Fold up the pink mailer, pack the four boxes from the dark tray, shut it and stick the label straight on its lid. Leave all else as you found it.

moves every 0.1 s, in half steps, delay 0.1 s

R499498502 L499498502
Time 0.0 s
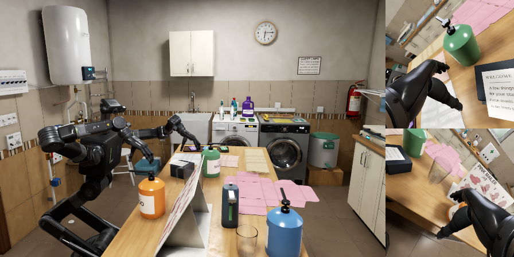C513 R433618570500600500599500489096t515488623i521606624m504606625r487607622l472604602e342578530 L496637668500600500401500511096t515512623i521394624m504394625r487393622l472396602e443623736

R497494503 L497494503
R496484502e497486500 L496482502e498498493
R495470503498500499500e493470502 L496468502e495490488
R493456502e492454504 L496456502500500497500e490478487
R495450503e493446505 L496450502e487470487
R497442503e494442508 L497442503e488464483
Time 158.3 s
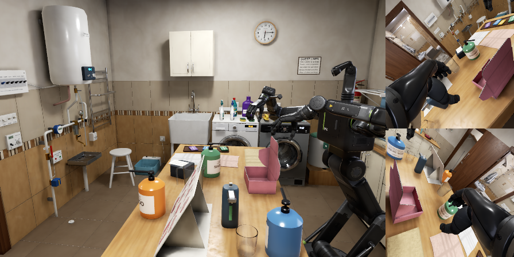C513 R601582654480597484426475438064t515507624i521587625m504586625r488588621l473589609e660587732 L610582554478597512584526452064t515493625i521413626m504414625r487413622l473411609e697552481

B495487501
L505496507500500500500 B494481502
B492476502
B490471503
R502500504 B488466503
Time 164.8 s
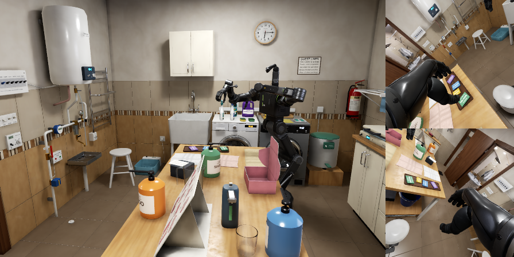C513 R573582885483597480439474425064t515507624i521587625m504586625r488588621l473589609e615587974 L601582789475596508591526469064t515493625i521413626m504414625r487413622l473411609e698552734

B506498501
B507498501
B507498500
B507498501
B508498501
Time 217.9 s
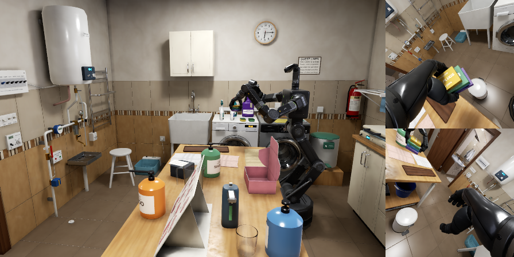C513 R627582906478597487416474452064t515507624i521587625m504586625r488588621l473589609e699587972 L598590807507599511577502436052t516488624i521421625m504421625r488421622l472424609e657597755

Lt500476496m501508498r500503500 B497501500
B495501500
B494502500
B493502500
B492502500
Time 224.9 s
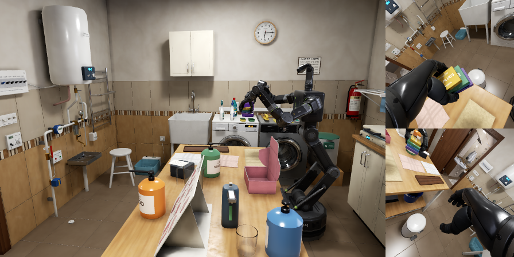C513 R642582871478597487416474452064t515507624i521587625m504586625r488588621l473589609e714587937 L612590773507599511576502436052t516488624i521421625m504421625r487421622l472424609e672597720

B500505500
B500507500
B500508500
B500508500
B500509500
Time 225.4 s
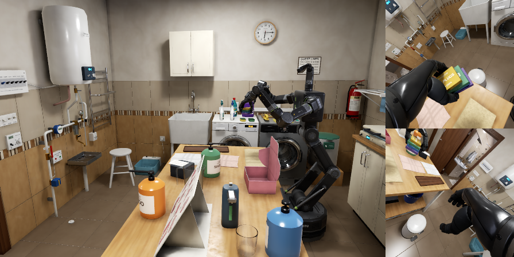C513 R642582868478597487416474452064t515507624i521587625m504586625r488588621l473589609e714587935 L612590770507599511576502435052t516488624i521421625m504421625r487421622l472424609e672597717

B501510500
B501510500
B501511500
B500511500
B500510500
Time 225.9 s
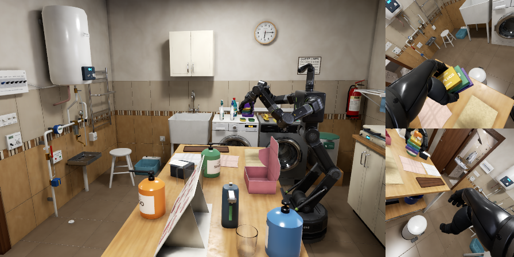C513 R641582863478597487416474452064t515507624i521587625m504586625r488588621l473589609e713587929 L611590765507599511576502436052t516488624i521421625m504421625r487421622l472424609e671597712

B500509500
B501508500
B501507500
B500506500
B500505500
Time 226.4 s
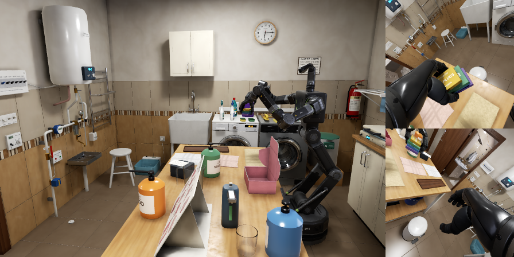C513 R640582858478597487416474452064t515507624i521587625m504586625r488588621l473589609e712587925 L611590760507599511576502436052t516488624i521421625m504421625r487421622l472424609e670597707

B500504500
hold
hold
B500501500
B500503500
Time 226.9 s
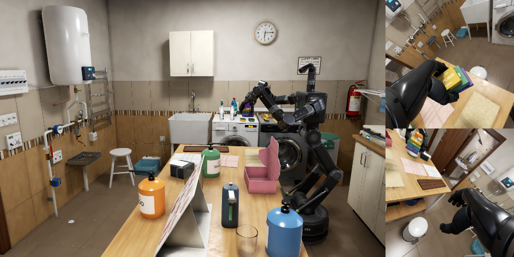C513 R640582856478597487416474452064t515507624i521587625m504586625r488588621l473589609e712587923 L610590758507599511576502436052t516488624i521421625m504421625r487421622l472424609e670597706

B500505500
B501506500
B501507500
B500508500
B500510500
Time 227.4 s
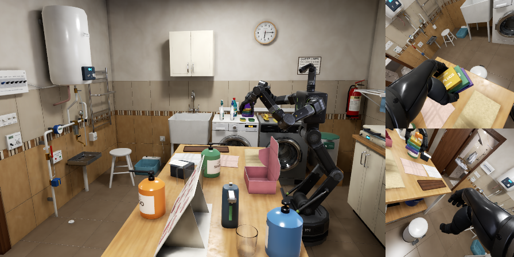C513 R640582854478597487416474452064t515507624i521587625m504586625r488588621l473589609e712587921 L610590756507599511576502436052t516488624i521421625m504421625r487421622l472424609e670597703

Lr500504499 B501510500
B501510500
B500510500
B500511500
B501510500
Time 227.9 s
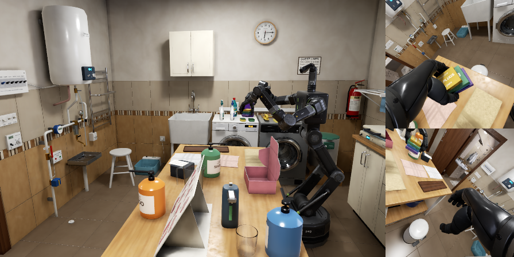C513 R639582849478597487416474452064t515507624i521587625m504586625r488588621l473589609e711587915 L609590751507599511576502436052t516488624i521421625m504421625r487421622l472424609e669597698

B501509500
B500508500
B500508500
B500507500
B500505500
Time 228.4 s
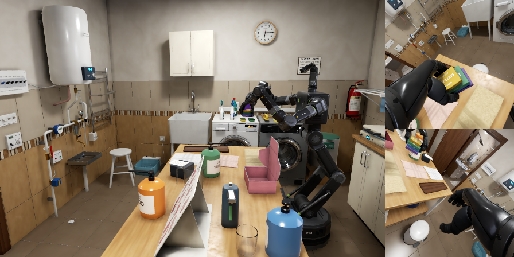C513 R638582844478597487416474452064t515507624i521587625m504586625r488588621l473589609e710587911 L609590746507599511576502436052t516488624i521421625m504421625r487421622l472424609e668597693

B500503500
hold
B500501500
B500502500
B500503500
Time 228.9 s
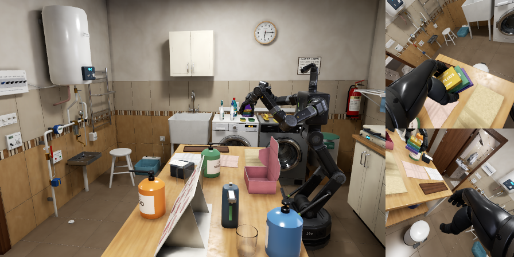C513 R638582842478597487416474452064t515507624i521587625m504586625r488588621l473589609e710587909 L608590744507599511576502436052t516488624i521421625m504421625r487421622l472424609e668597691

B501504500
B501506500
B500507500
B500508500
B500509500
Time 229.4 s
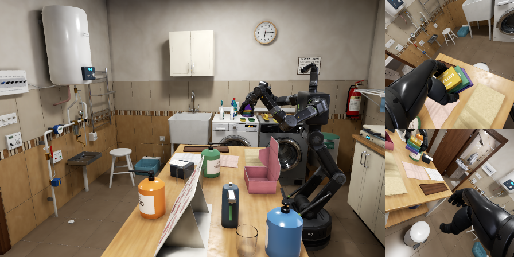C513 R637582840478597487416474452064t515507624i521587625m504586625r488588621l473589609e710587906 L608590742507599511576502436052t516488624i521421625m504421625r487421622l472424609e668597689

B501510500
B501510500
B500510500
B500511500
B501510500
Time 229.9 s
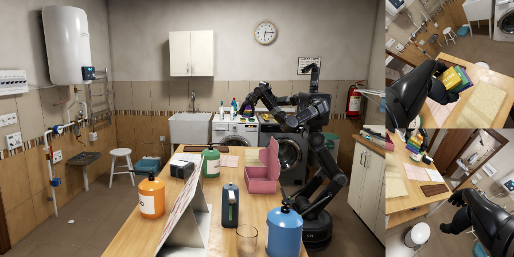C513 R637582835478597487416474452064t515507624i521587625m504586625r488588621l473589609e709587901 L607590736507599511576502436052t516488624i521421625m504421625r487421622l472424609e667597684

B501510500
B500509500
B500508500
B500507500
B500506500
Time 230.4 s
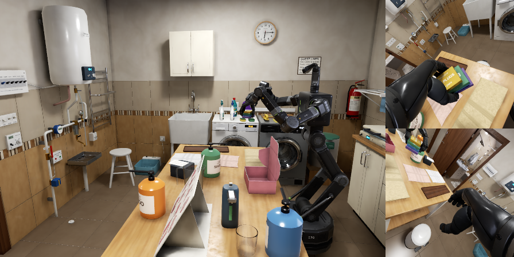C513 R636582829478597487416474452064t515507624i521587625m504586625r488588621l473589609e708587896 L607590731507599511576502436052t516488624i521421625m504421625r487421622l472424609e666597679

B500504500
B500503500
hold
hold
B501501500
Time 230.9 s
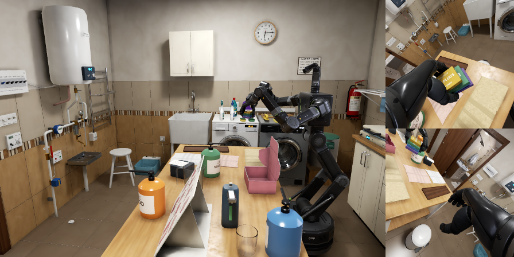C513 R636582827478597487416474452064t515507624i521587625m504586625r488588621l473589609e708587894 L606590729507599511576502436052t516488624i521421625m504421625r487421622l472424609e666597677

B501503500
B500505500
B500507500
B500508500
B500508500
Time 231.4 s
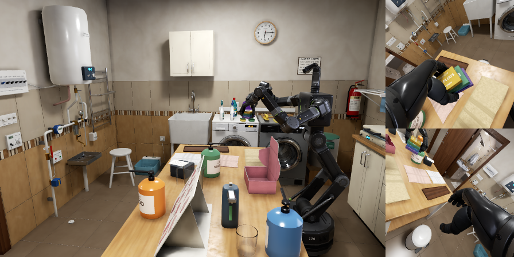C513 R636582826478597487416474452064t515507624i521587625m504586625r488588621l473589609e708587892 L606590728507599511576502435052t516488624i521421625m504421625r487421622l472424609e666597675

B500509500
B501510500
B501510500
B501511500
B500511500
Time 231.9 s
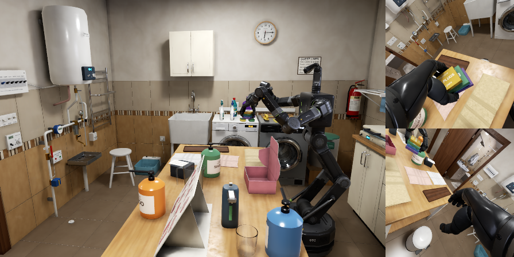C513 R635582821478597487416474452064t515507624i521587625m504586625r488588621l473589609e707587887 L605590723507599511576502436052t516488624i521421625m504421625r487421622l472424609e665597670

B500510500
B500509500
B501509500
B501508500
B500507500
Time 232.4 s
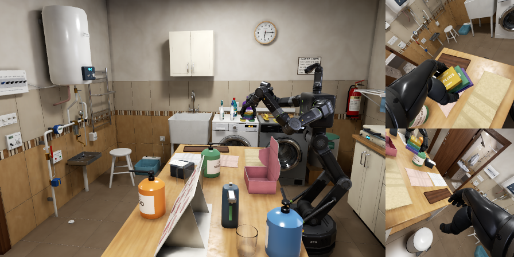C513 R635582815478597487416474452064t515507624i521587625m504586625r488588621l473589609e707587882 L605590717507599511576502435052t516488624i521421625m504421625r487421622l472424609e664597665

B500505500
B500504500
hold
hold
B500501500
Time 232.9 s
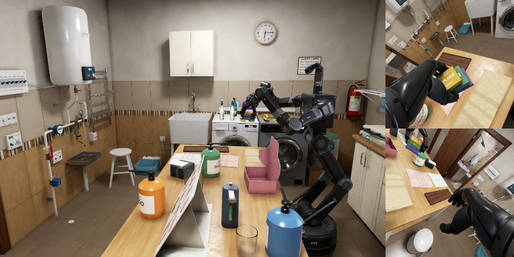C513 R634582813478597487416474452064t515507624i521587625m504586625r488588621l473589609e706587879 L604590714507599511576502435052t516488624i521421625m504421625r487421622l472424609e664597662

B500502500
B501504500
B501506500
B500507500
B500508500
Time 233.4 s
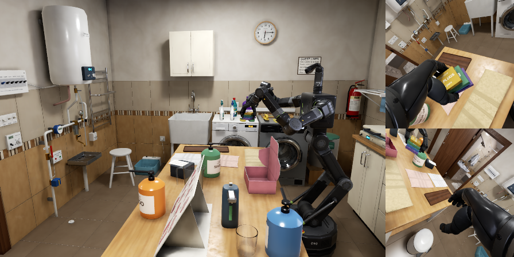C513 R634582812478597487416474452064t515507624i521587625m504586625r488588621l473589609e706587878 L604590714507599511576502435052t516488624i521421625m504421625r487421622l472424609e664597660

B500509500
B501510500
B501510500
B500510500
B500510500
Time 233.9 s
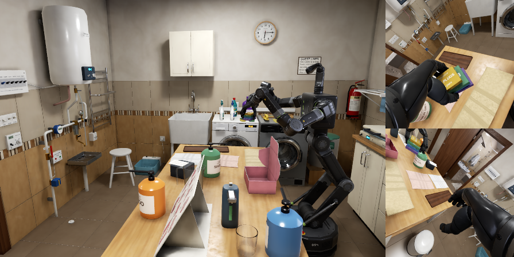C513 R633582807478597487416474452064t515507624i521587625m504586625r488588621l473589609e705587873 L604590708507599511576502436052t516488624i521421625m504421625r487421622l472424609e663597656

B501510500
B501510500
B500509500
B500508500
B500507500
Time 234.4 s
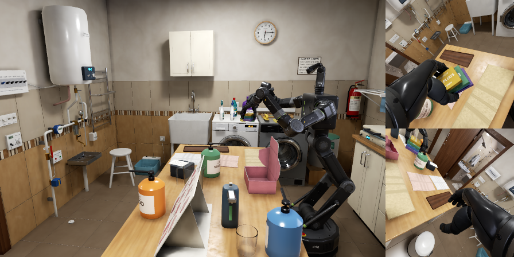C513 R632582801478597487416474452064t515507624i521587625m504586625r488588621l473589609e705587868 L603590703507599511576502436052t516488624i521421625m504421625r487421622l472424609e662597650

B500506500
B500504500
B500502500
hold
B500501500
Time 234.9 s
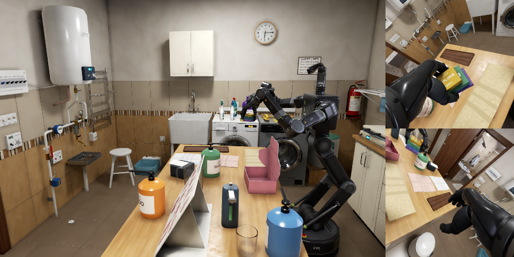C513 R632582798478597487416474452064t515507624i521587625m504586625r488588621l473589609e704587865 L603590700507599511576502436052t516488624i521421625m504421625r487421622l472424609e662597648

B501502500
B501504500
B500505500
B500507500
B500508500
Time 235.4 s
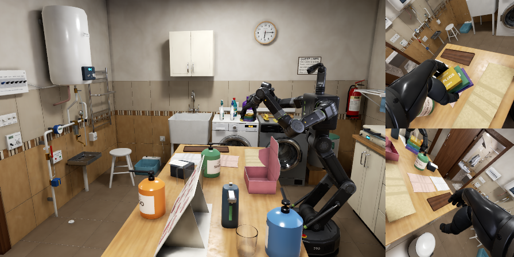C513 R632582798478597487416474452064t515507624i521587625m504586625r488588621l473589609e704587864 L602590699507599511576502435052t516488624i521421625m504421625r487421622l472424609e662597646

B500509500
B500509500
B501510500
B501511500
B501511500
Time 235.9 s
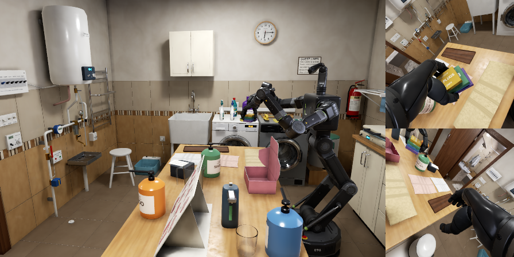C513 R631582793478597487416474452064t515507624i521587625m504586625r488588621l473589609e703587859 L602590694507599511576502436052t516488624i521421625m504421625r487421622l472424609e661597642

B500510500
B500509500
B500509500
B501509500
B501508500
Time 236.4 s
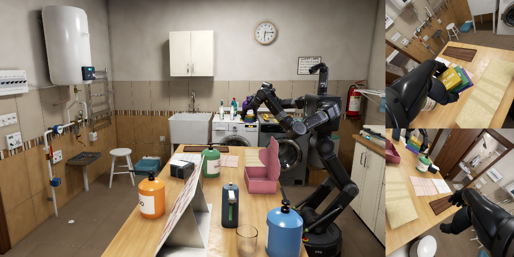C513 R631582787478597487416474452064t515507624i521587625m504586625r488588621l473589609e703587854 L601590689507599511576502435052t516488624i521421625m504421625r487421622l472424609e661597636

B500506500
B500505500
hold
B500502500
hold
